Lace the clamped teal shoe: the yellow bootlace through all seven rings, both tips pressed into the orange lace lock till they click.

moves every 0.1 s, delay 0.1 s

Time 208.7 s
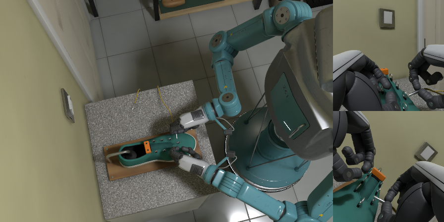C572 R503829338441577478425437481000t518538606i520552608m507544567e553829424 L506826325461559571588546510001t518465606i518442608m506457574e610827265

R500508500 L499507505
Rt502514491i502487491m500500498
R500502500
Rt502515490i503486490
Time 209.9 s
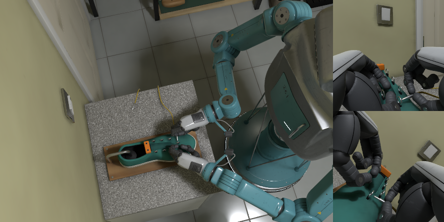C572 R504832338441578477425437481000t518538606i519552609m507544564e554829425 L506828327461559570588546510001t518465606i518442608m506457574e610827266

hold
hold
hold
hold
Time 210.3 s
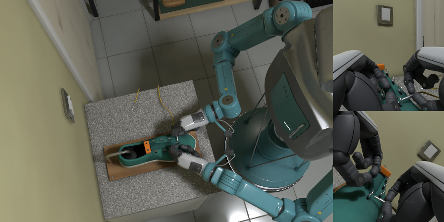C572 R504831338441578477425437481000t518538606i519552609m507544564e554829425 L506828327461559570588546510001t518465606i518442608m506457574e610827266

hold
R500500499501501500500
R501500497
R501500496500501499500 L500502501
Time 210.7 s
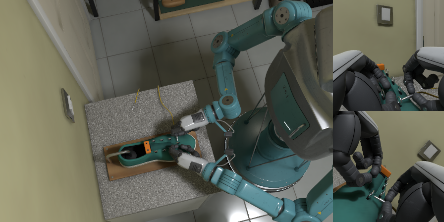C572 R504831337441578478425437481000t518538606i519552609m507544564e554829424 L506828327461559570588546510001t518465606i518442608m506457574e610827266

R501500495499501497500 L499504501
R500500496497501495500 L499506502499501500500
R500501497496500493500 L499506502
R500501496495500491500 L499506502499501500500
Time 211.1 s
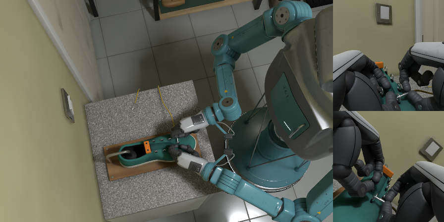C572 R504832336446581476420442484000t518538606i519552609m507544564e554830422 L506830328462560570589546509001t518465606i518442608m506457574e610827266

R500501495494500491500 L500506503
R500501495493500490500 L500505502
R500501495494500490500 L500504501
R500500496495499492500e497498498 L499502501
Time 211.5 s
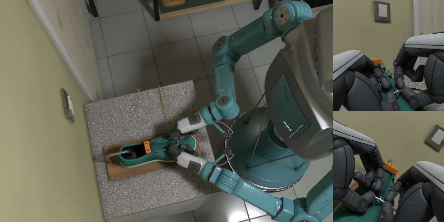C572 R504832333458585469413453489000t518538606i519552609m507544564e554830420 L506832329462560570589546508001t518465606i518442608m506457574e610827267

R500500497497499495500
R499499499498500498500
R500499500499500499500
R500500500
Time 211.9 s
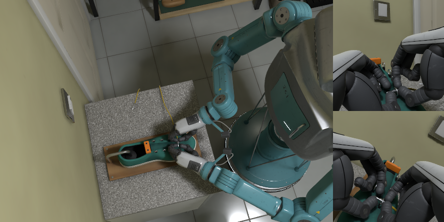C572 R505832332462586466411456489000t518538606i519552609m507544564e554829420 L505832329462560570589546508001t518465606i518442608m506457574e609828267

hold
hold
hold
Lt500496500i501504500
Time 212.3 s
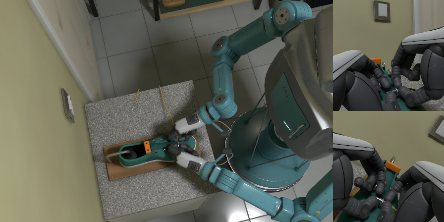C572 R504832332462586466411457489000t518538606i519552609m507544564e554829420 L505832329462560570589546508001t518465606i518442608m506457574e609828267

Lt500495500i501505500
Li501505500
Lt500497500i500505500
Lt500501499i500501499
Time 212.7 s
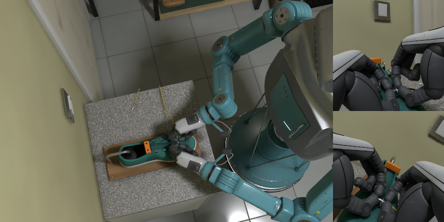C572 R504832332462586466411457489000t518538606i519552609m507544564e554829420 L505832329462560570589546508000t518461607i519446609m506457574e609828267

Rt503518488m500501499 Lt500498497i500503497m500500498
Lt500497497i501503497m500500497
Lt500496498i501504498m500500497
Lt500498499i500503499m500500497
Rt502512493i502489493 Lt500499500i500502499m500500497
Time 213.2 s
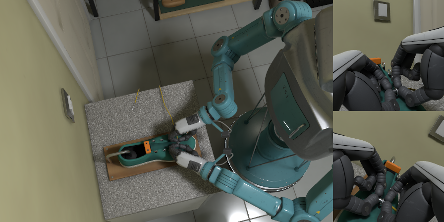C572 R505832332462586466411457489000t518538606i519552609m507545563e554829420 L505832329462560570589546508000t518461606i519447608m507457571e609828267

Rt500503499i500497499 Lm500500497
Rt500499500i500501500
Rt500498500i499502500 Lt500498499
Rt500498500i500503500
